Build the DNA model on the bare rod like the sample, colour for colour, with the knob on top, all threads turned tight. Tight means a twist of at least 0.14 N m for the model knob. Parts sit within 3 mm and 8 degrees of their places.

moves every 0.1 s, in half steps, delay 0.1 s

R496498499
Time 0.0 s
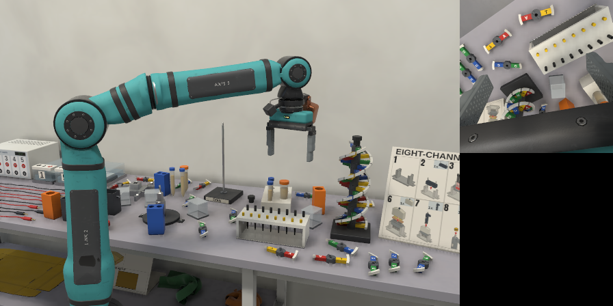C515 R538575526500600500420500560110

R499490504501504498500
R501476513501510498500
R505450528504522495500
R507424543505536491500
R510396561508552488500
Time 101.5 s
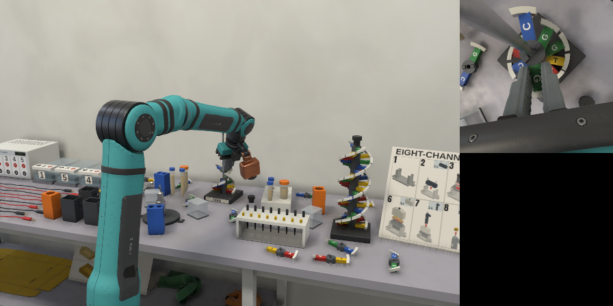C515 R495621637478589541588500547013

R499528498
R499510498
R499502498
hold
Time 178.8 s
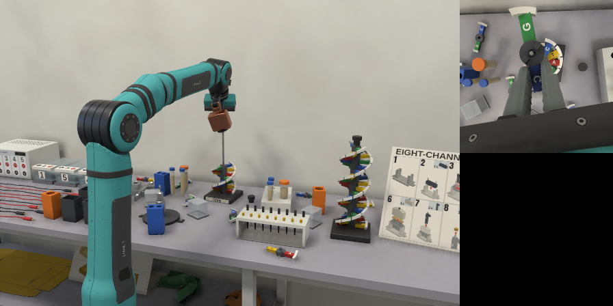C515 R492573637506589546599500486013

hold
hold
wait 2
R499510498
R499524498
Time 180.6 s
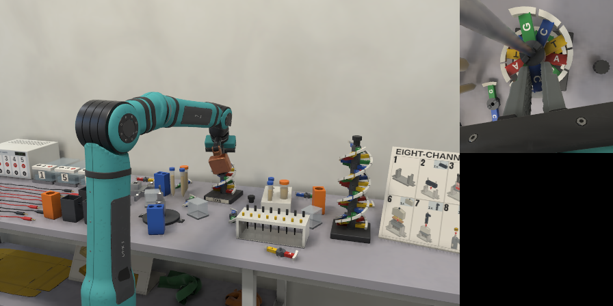C515 R492611637506589546599500485013

hold
R499500498498502499513
hold
hold
hold
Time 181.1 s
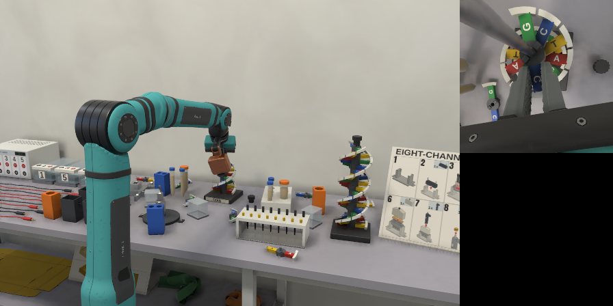C515 R492611637507589546599500485013

hold
R501498498
R499494498
R500486494
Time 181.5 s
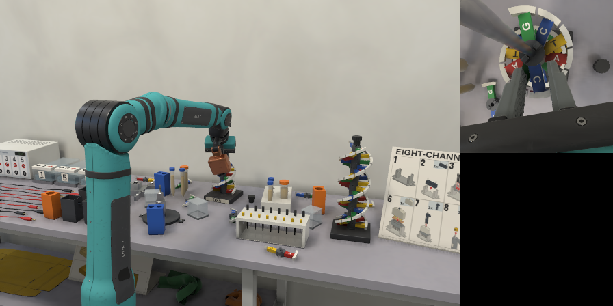C515 R492612637507589545599500484026

R498476485
R500458469500498500500
R503444451500496500503
R514440425498490499500
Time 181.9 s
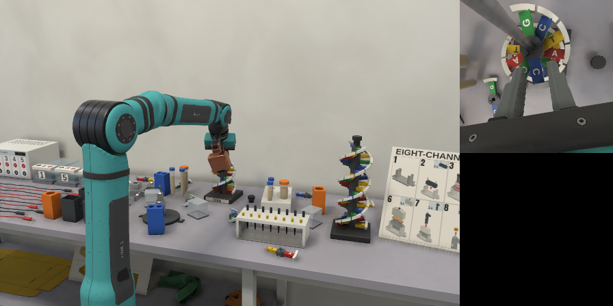C515 R492606632507589545599500485029

R522446402494486500503
R535464379492478500500
R547484366490474499503
R555504358492470500500
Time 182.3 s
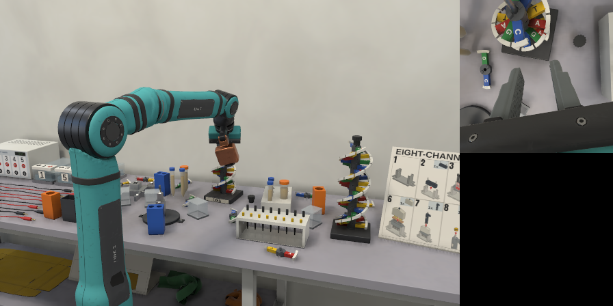C515 R496599616503590543600500495035

R560514357490468499500
R562522357490466497500
R564526358490464497500
R564528358492464498500
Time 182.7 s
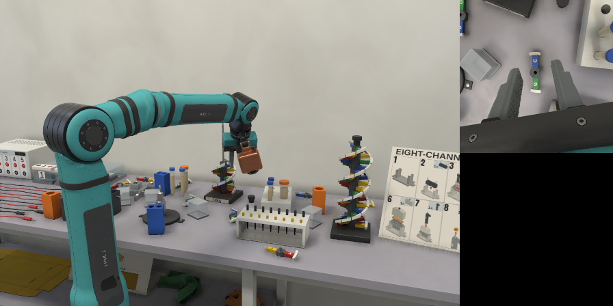C515 R508602589494593538598499517035

R564528358492464498500
R564528358492464498500
R562528357492464498500
R560530357492464498500
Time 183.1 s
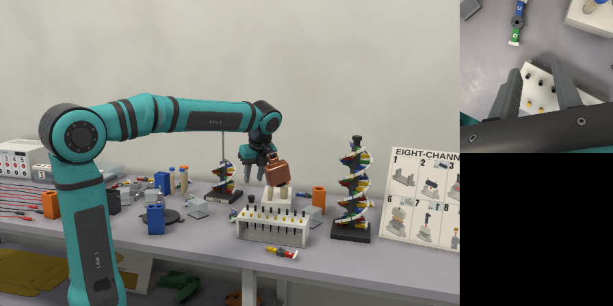C515 R519607564487594532592499539035

R558532356492462498500
R556536356492460498500
R554542357494458498500
R549556366497458503500
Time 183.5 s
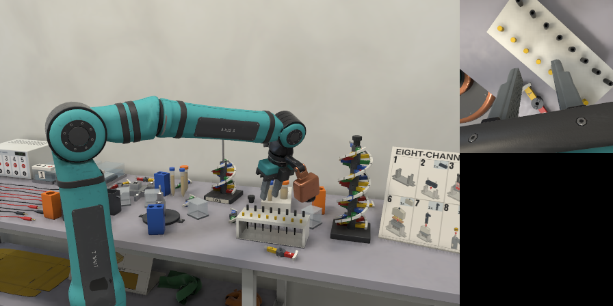C515 R529613539481595525581500559035

R541568379502458509500
R537580404507462512500
R530582429512466516500
R519568460514476516500
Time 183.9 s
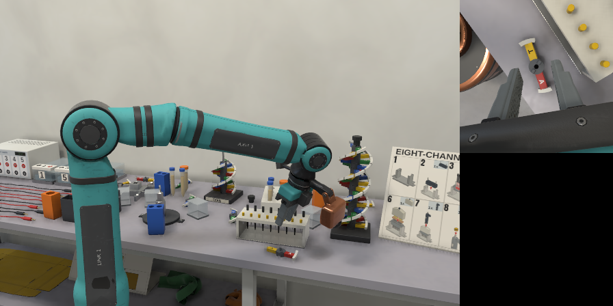C515 R536626521470592524564501576035

R512550478513484514500
R506526493509492506500
hold
R498500499502500501500
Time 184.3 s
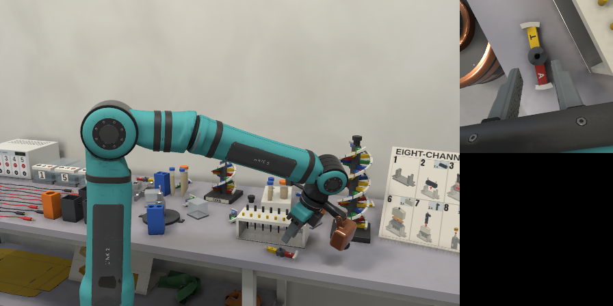C515 R537633518462589527558500581035

hold
hold
R498504499
R498514499
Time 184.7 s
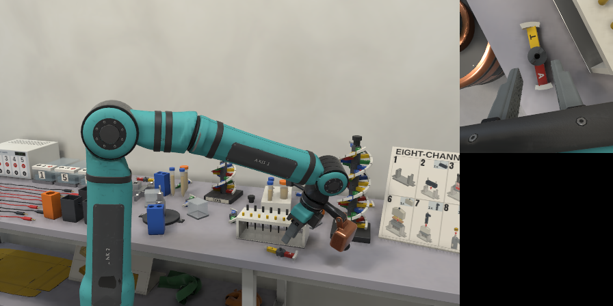C515 R537633518462588528559500581035

R498530499
R498542501
R498550501500498500500
R498548501
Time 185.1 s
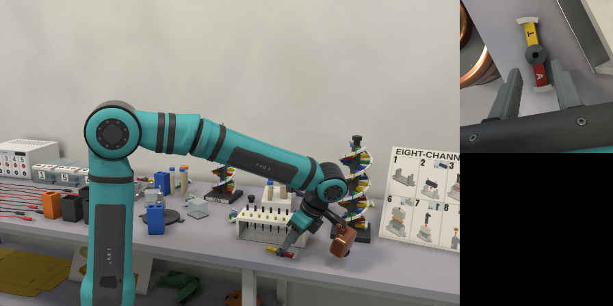C515 R537639518462588528559500581035

R498536499
R496522499
R496508499
R498502499
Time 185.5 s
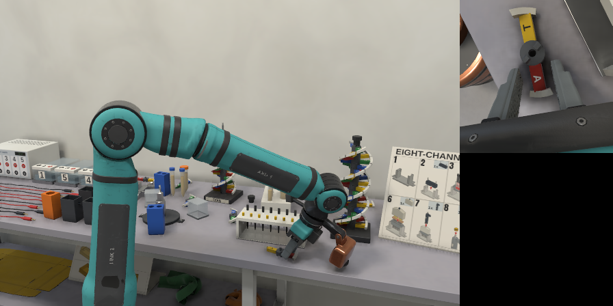C515 R537645519461588527558500581035

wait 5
R498496501
hold
hold
hold
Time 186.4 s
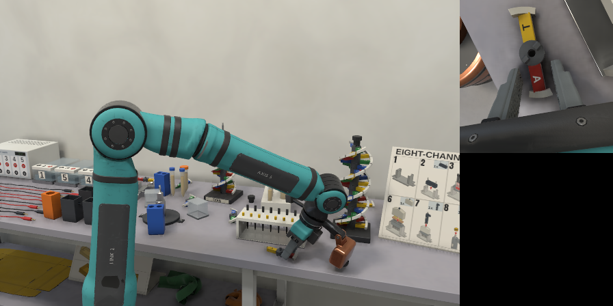C515 R537645519461588527558500581035

R496498499500500500465
hold
hold
hold
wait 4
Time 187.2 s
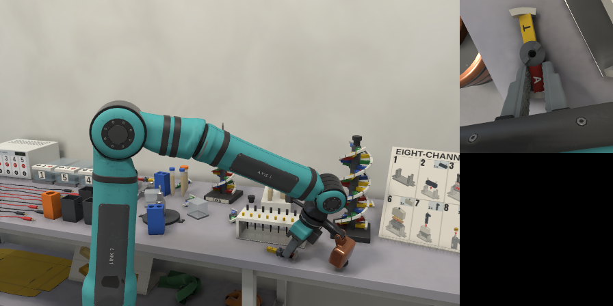C515 R537645519461588527558500581013

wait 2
R498488499
R498474499
R498450501
R493428504499498498500
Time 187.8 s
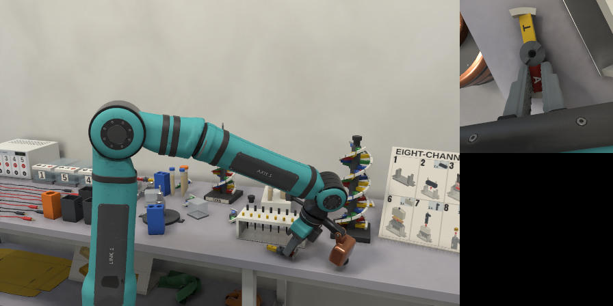C515 R537642519461588527558500581013

R485402510499496496500
R478382521499494496500
R470374542500494494500
R466376565500496492500
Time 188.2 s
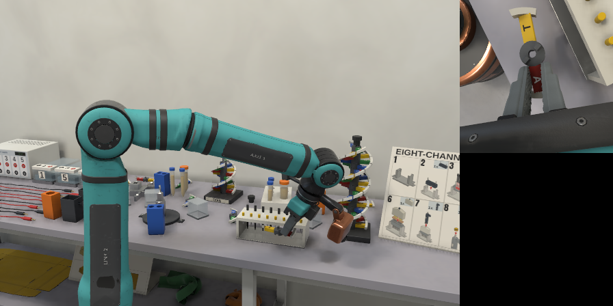C515 R535626521463589526556499583013

R461386589503500490500
R460396607505506491500
R462406622508510492500
R462414631508512494500
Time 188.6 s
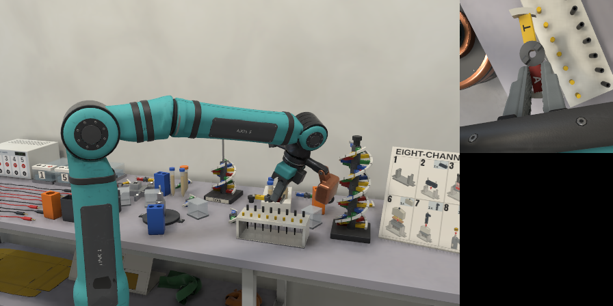C515 R528605539469591527557495582013

R461416635509514496500
R459420636506516500500
R457420635508518502500
R457422635505518504500
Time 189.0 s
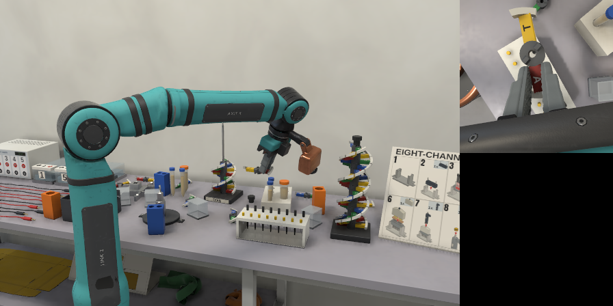C515 R523592560473591532563492577013

R455422635507520506500
R452424636505520505500
R450424636506520508500
R450426636504520507500
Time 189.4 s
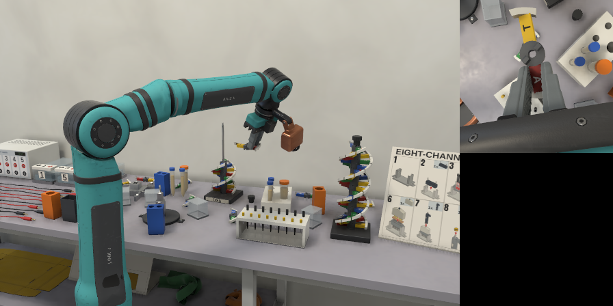C515 R515579584475590537572492569013

R448426637504520509500
R448430637504520509500
R446436639504520509500
R446446637502520509500
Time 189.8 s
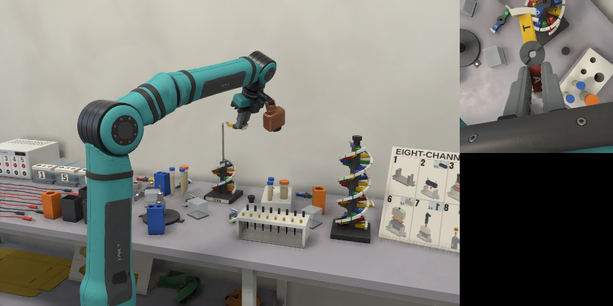C515 R507566608476588541580494560013

R447466633498520508500
R450488621496520505500
R460512595495516505500
R469526566495512503500
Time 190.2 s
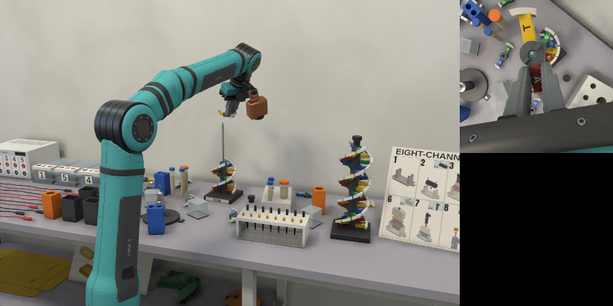C515 R498561630477588542587498550013

R484530535
R494526515
R499514502
hold
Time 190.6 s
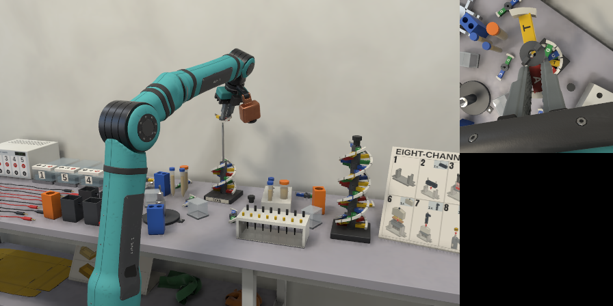C515 R495566637478588541588500547013

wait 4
R501498496
hold
hold
hold
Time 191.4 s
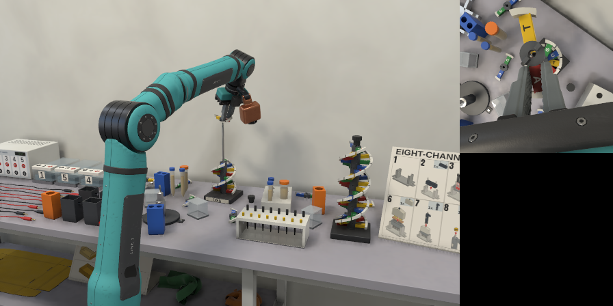C515 R495567637478588541588500547013

R499498498
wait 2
R498502499
R496506501
R496510501
R498510499
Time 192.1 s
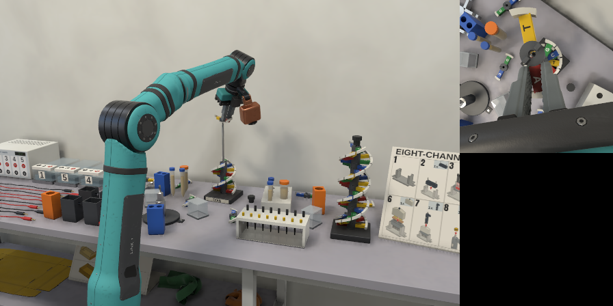C515 R495567637478588542588500547013

R501510498
R501510498
R499510498
R499510498
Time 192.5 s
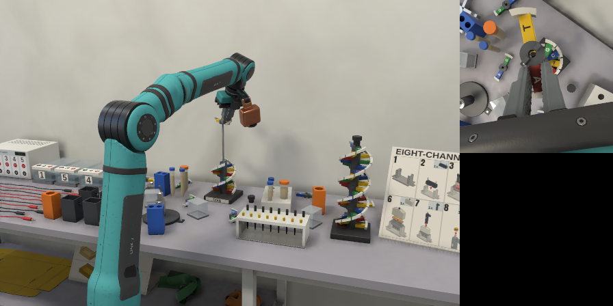C515 R495570637478588541588500547013

R499510498
R499510498
hold
hold
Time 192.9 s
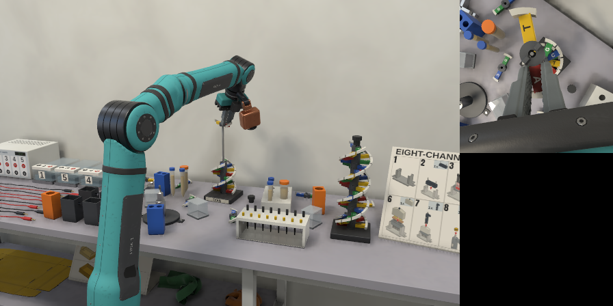C515 R495572637478588542588500547013

hold
R499502498
R501506498
hold
hold
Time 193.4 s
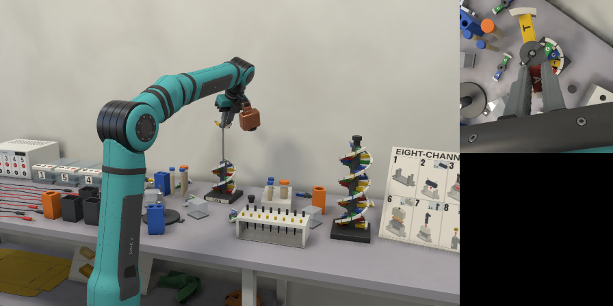C515 R495573637478588541588500547013

R499498498
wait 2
R499508498
R499520498
R499544498
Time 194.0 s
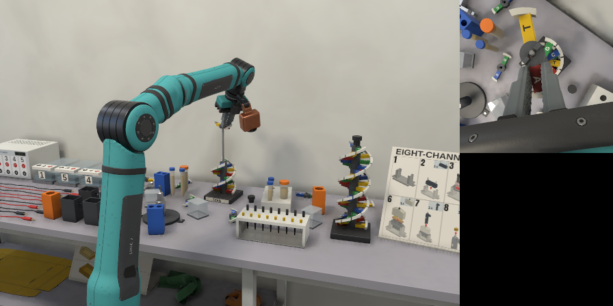C515 R495574637478588541588500547013

R499564498
R499586498500502500500
R499600498
R499604498
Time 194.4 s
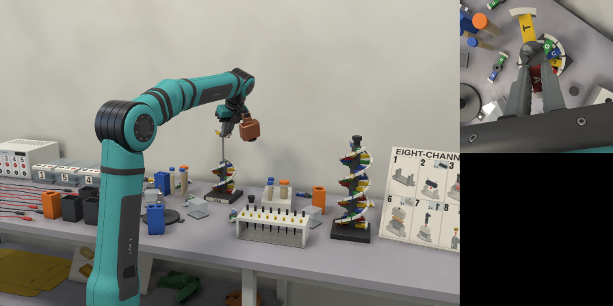C515 R495584637478588542588500547013

R499598498
R499582498
R499564498
R499540498
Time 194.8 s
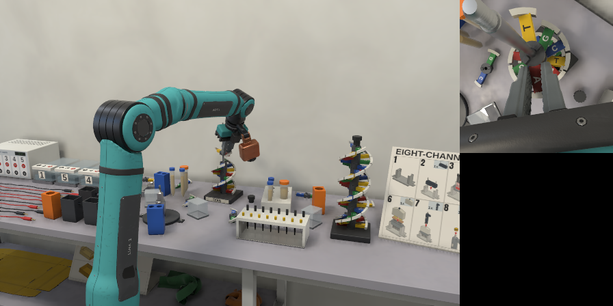C515 R495603637478588542589500546013

R501522498
hold
hold
hold
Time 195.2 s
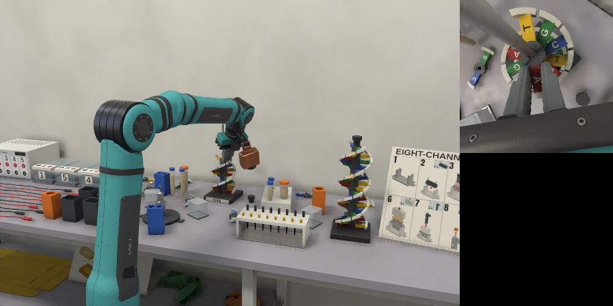C515 R495608637478588542589500546013

R499498498500500500513
hold
hold
hold
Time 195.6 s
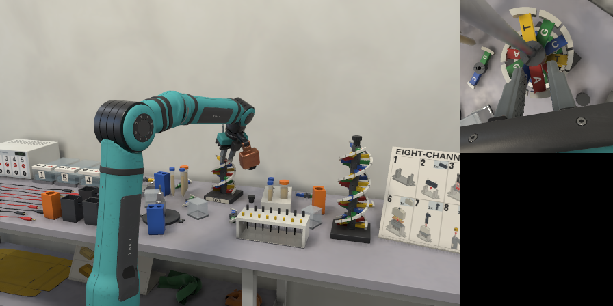C515 R495608637478588542589500546026

R501496498
R502488494
R505474489501500498500
R517454484
R529434483500498494503
